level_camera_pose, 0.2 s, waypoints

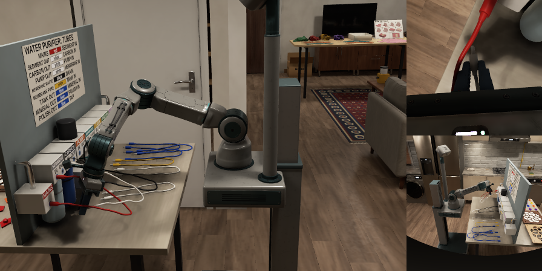R -426 670 1204, -34 92 -18, -44 1 90, 13. Base. Camera 768, -1 33 94, 100 4 0
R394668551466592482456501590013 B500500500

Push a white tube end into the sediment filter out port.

R393654555460590486469501595000
